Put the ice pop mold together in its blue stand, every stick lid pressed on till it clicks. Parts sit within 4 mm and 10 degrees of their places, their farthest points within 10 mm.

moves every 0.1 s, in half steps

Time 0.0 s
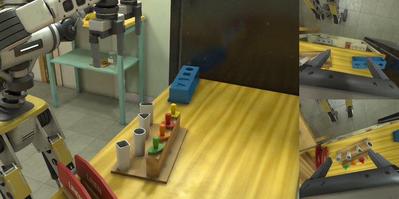C526 R471583492500600500550500586110e419547445 L483588568500600500550500586110e448544631

hold
B505500500
B518500500
B533500500
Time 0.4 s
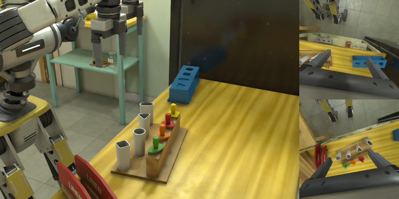C526 R474582490500600500550500586110e422547444 L486588566501600500550500586110e451544629

B542500500
B540500500
B528500500
hold
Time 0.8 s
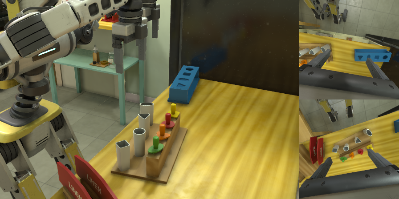C526 R488583481500600500550500586110e435547436 L500588558500600500550500586110e465544621

hold
hold
hold
hold
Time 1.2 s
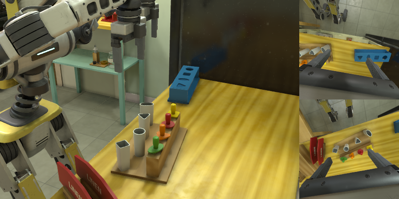C526 R487583482500600500550500586110e435547436 L499588559500600500550500586110e464544621

hold
hold
hold
hold
L500502502498498500500
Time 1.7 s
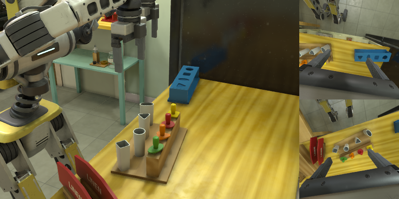C526 R487583482500600500550500586110e435547436 L499588559500600500550500587110e464544621

L501502506496496501500
L501502508494496501500e494512511
L501504508492496501500e492514511
L501506508492494503500e494520515
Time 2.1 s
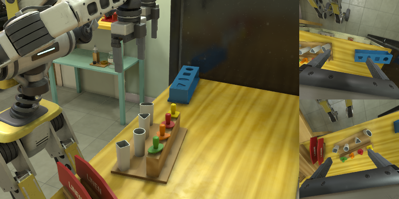C526 R487583482500600500550500586110e435547436 L499589560499600495547505588110e463546624

L501508508490494503500e494526517
L501510508488494504500e495532519
L501512508486494504500e495536519
L501512504484494504500
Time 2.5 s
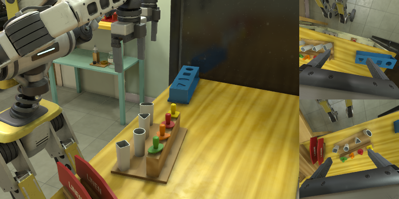C526 R487583482500600500550500586110e435547436 L499591562496599486543515589110e463553627

L502514500485496506500
L501516496485496506500e506546513
L501518490483498507500e510550511
L498518484483500507500e515552506
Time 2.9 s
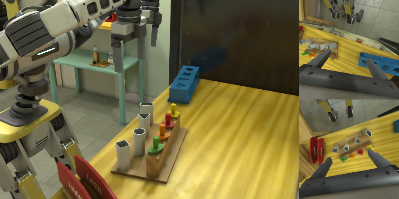C526 R487583482500600500550500586110e435547436 L500594560492596473540528587110e464563630

L499518478485504508500e522548501
L498516472485506508500e526546496
L497514466485508508500e529546494
L496512460487510506500e539544488
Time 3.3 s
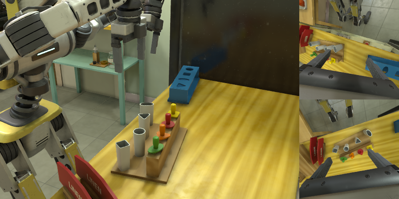C526 R487583482500600500550500586110e435547436 L499598554485592463542540582110e469573630

L496510456490514503500e539536480
L493508454492516503500e543528475
Re500500500 L491504453494516503500e544520471
L489500451496518501500e544510467
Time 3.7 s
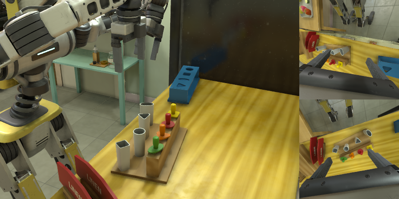C526 R487583482500600500550500586110e435546436 L497599544478589461550544574110e478580625

Re500496498 L489498451500518498500e545500465
Re498498498 L487500453504518497500e543492463
Re496500501 L488496457505518495500e541484462
Re498502502 L488494461507516493500e537476462
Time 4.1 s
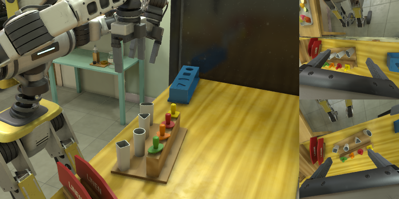C526 R487583482500600500550500586110e435546436 L494599534476591467561541568110e487578617

L489494465511516492500e533470463
L492494471513514490500e529462461
L492494475513512490500e521458467
L493494481512510488500e516458469
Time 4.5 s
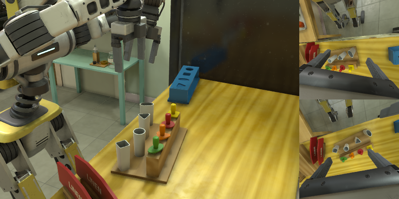C526 R487583482500600500550500586110e435546436 L492597528480595478570530565110e493571608

L496494484514508488500e512456472
L499494490514506488500e506454473
L501494494514504486500e503456477
L503494495514504486500e501458478
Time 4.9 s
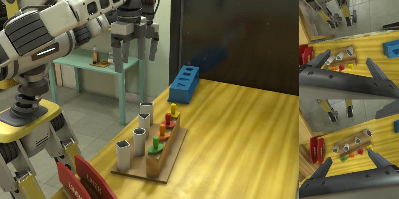C526 R487583482500600500550500586110e435546436 L492596526489599489575516564110e495561603

L504494497512502488500e497460482
L504494501511500490500e494466487
L505494503509500491500e492470489
L505494503509500491500
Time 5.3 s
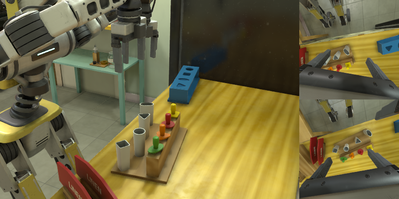C526 R487583482500600500550500586110e435546436 L493595527497600497576505564110e494554600

L504496501507500493500e495478493
L504498501505500495500
L502498502
hold
hold
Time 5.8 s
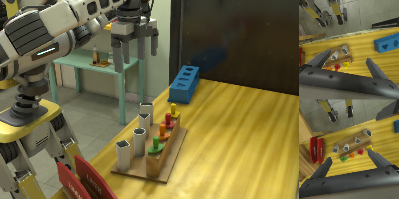C526 R487583482500600500550500586110e435546436 L494594527500600500576500564110e493551598

hold
R483504482 L497490482500500500460
R464508465 L495484464500500500460
R443514444 L491500437500502500460e512468442
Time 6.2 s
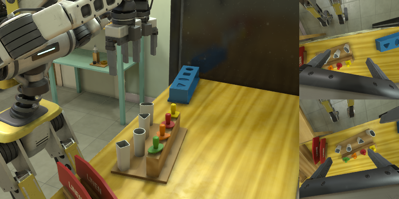C526 R482584477500600500550500586110e432547431 L493592522500600500576500564110e494549595

R431516433 L488520417500504500500
R429516428 L486536407500506500500
R429516428 L486544405500508498500
R427518428 L486546405500508498460
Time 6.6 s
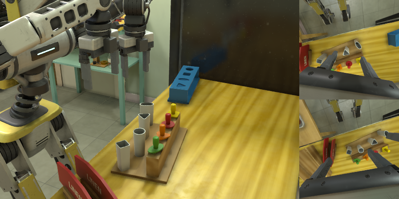C526 R467588463501600500550500586110e419550414 L490600502500600501579499561060e498544576

R427518428 L486546405498508500474e510502403
R429516428 L486546405498508500500e504506404
R429516430 L486548407498508500500e502514405
R429518430 L488548407498508500500e498520403
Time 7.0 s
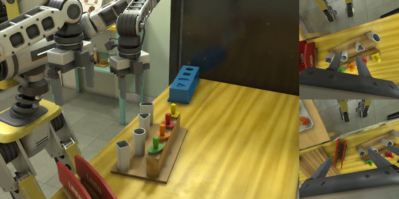C526 R451591447501600500550500586110e402556402 L486610482500600500583500556045e499546555

R429518430 L488546407500508498500
R436516435 L488546405500506498500
R443512444 L486546407498506500500
R457510458e438514491 L488544417498506500500
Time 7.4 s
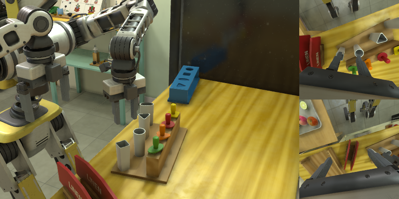C526 R438595435500600500550500586110e383563396 L483620462500600500586500552045e496552535

R469508470e455512495 L492540430
R484502484e477508497 L495536450498502498500
Re494502499 L497528468
L500518486
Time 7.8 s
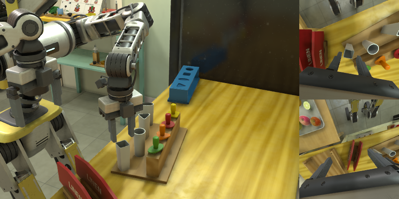C526 R435595432500600500550500586110e377565396 L482627453500600500586500551045e492558523

L501510496500500500500
hold
hold
hold
L500512500500502500500
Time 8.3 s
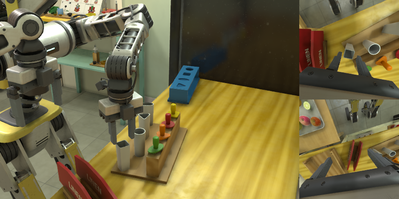C526 R435595432500600500550500586110e377565396 L482628453500600500586500550045e492559523

L498526500
L498536500500502500500
L498536500
L500530500
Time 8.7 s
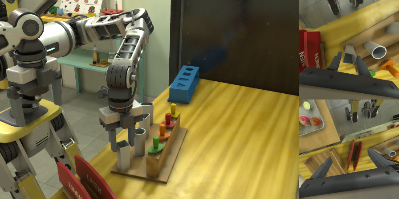C526 R435595432500600500550500586110e377565396 L482635453500600500587500549045e492563522

L500522500e497502496
Le498498498
hold
L500500500
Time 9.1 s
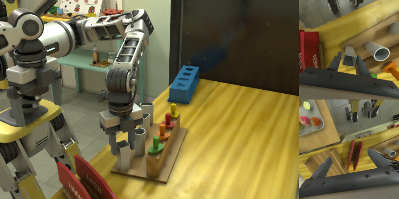C526 R435595432500600500550500586110e377565396 L482637453500600500587500549045e492563521

L500500500500500500480
hold
L500500500
hold
hold
L500500500500500500490
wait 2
L500478500
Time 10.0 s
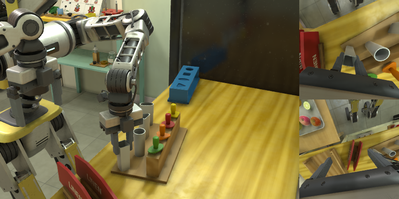C526 R435595432500600500550500586110e377565396 L482638452501600500587500549032e492564521

L500454500
L500428500
L503412504
L509410521e498450529
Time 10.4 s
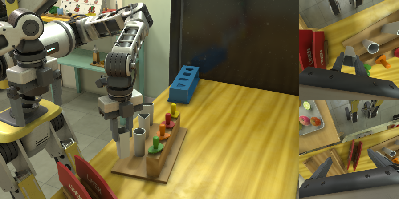C526 R435595432500600500550500586110e377565396 L482624453501600500587500549032e492557523

L519422544500498500500
L529448575500492502500
L538474593500488502500
L542492603502488500500e531484601
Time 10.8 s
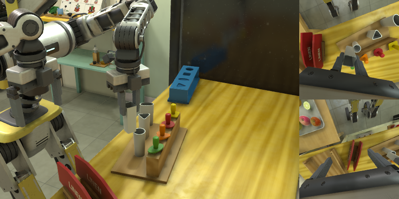C526 R435595432500600500550500586110e377565396 L488612467500600499585500553032e496550538

L542498605502486500500e523488602
L542500605502486500500e518496605
L542502605500484500500e513504603
L542502603500484500500e505506604
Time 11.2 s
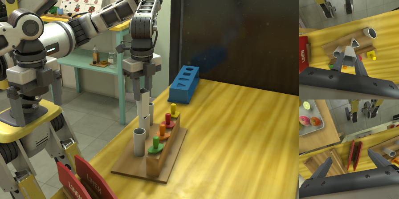C526 R435595432500600500550500586110e377565396 L497612489501600499578500562032e501549561

L542502603502484502500e499510601
R500502500 L542500603502484502500e493514600
L542500605502482500500e486518599
L542500605502482500500e480522598
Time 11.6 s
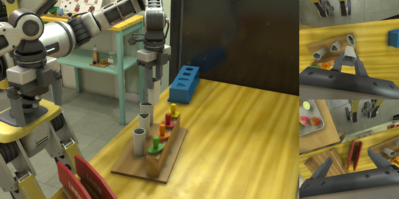C526 R435596432500600500550500586110e377565396 L506612511500600500570500571032e500552583

L542500603500482500500e475528593
L542500603500482500500e471530587
L542502603502482500500
L542500603502482500500
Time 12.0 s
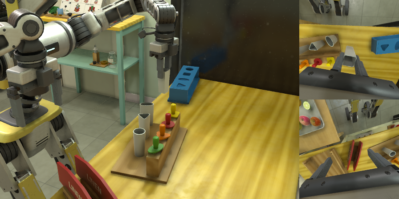C526 R435595432500600500550500586110e377565396 L515612533500600499560500580032e494559602

L544500603502482500500
L544500605502484500500
L542500605502484500500
L542500603500484500500
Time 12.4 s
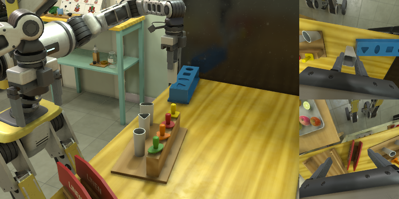C526 R435596432500600500550500586110e377565396 L525612555500600500550500587032e486568615

L544500603500484498500
L544500603502484498500
L542500603502484500500
L542504603502486500500
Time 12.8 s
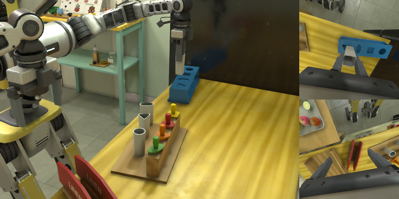C526 R435596432500600500550500586110e377565396 L534612577500600500539500592032e480574622

L543508601500488500500
L538514591502490500500
L532522576502492498500
L524526551
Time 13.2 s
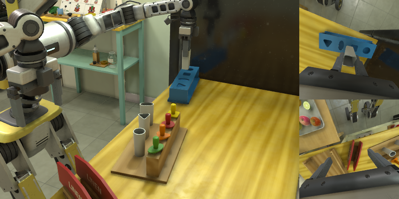C526 R435596432500600500550500586110e377565396 L542615597500600500532500595032e478577624

L515528530500498500500
L506520513
L501512504
hold
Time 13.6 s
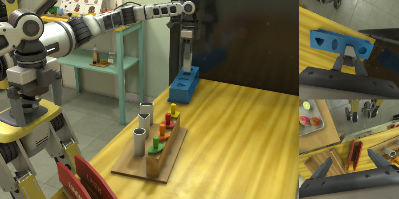C526 R435596432500600500550500586110e377565396 L544620601500600500531500595032e477578625

hold
hold
L500508498502500498500
L498516498
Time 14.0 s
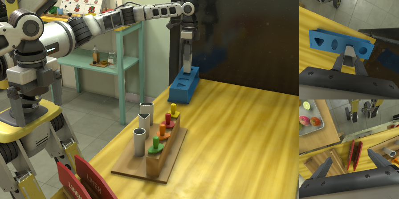C526 R435596432500600500550500586110e377565396 L544621600501600500531499595032e477578625

L498528500
L498538500
L500548500
L500550500
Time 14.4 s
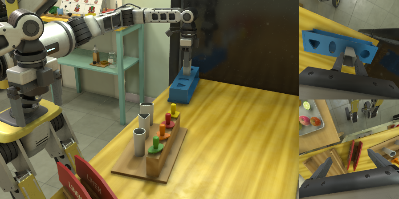C526 R435596432500600500550500586110e377565396 L544630600501600501531499595032e476580626

L500544500
L500538500
L500526500
L500516500
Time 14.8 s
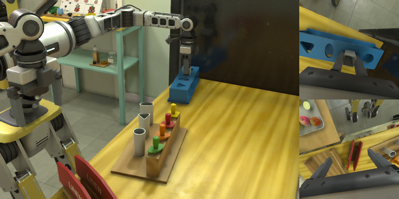C526 R435596432500600500550500586110e377565396 L544637601501600501531499595032e476581626

hold
L500502500
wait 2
L500500500502502500512
hold
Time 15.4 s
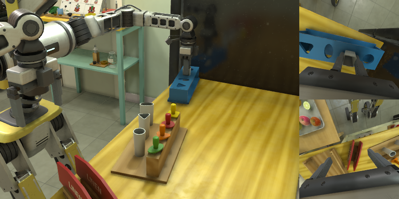C526 R435596432500600500550500586110e377565396 L544637601501600501531499595043e476581626

L500500500500500500500
hold
L500490500
L500468500
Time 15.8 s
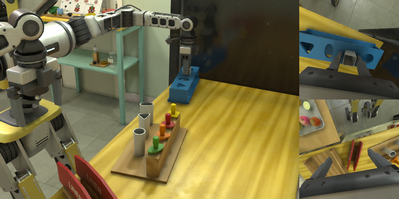C526 R435596432500600500550500586110e377565396 L544636601501600501531499595044e476581626

L499444494
L494424485500498500500
L482432460500496500500
L465458430500494500500
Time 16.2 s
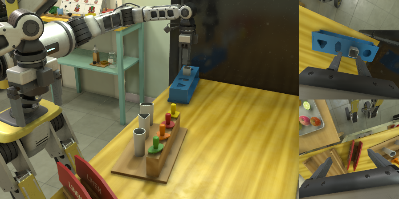C526 R435596432500600500550500586110e377565396 L541622595501600501529499596044e476579626

L454484410500492500500
L451498402500490500500
L451504400498490502494
L451506400498488502500
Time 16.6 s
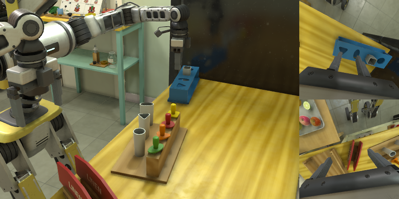C526 R435596432500600500550500586110e377565396 L530621574501600501522499597038e478578624

L451508400498488500500e525478478
L451508400498488500500e528470474
L451508400498488500500e537472464
L451508402498486502500e542472455
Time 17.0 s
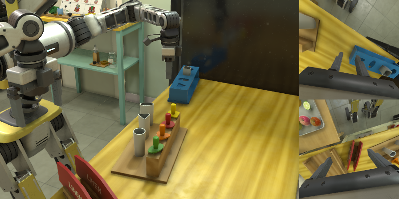C526 R435596432500600500550500586110e377565396 L519623553501600501513499599038e485573618

L451508402498488502500e545468447
L451508402498488500500e544464441
L451508402498488500500e546470428
L451506402498488500500e545470421
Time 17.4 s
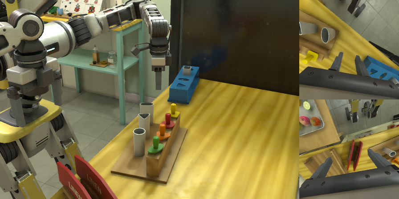C526 R435596432500600500550500586110e377565396 L509625532501600501504499600038e494566605

L454508406498490502500e541474419
L459510417498492502500e533478422
R500500500 L468512434498494500500
L477514455
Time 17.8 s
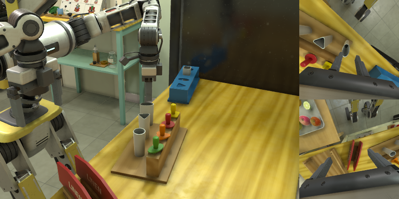C526 R435595432500600500550500586110e377565396 L500627516500600500499500600038e501561589

L488516473500498500500
L496512488
hold
L500502500
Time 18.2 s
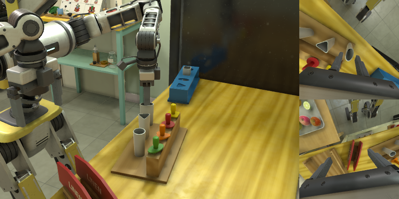C526 R435595432500600500550500586110e377565396 L499629514500600501498499600038e503561585

hold
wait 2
L500510502
L500522502498502500500
L498530502
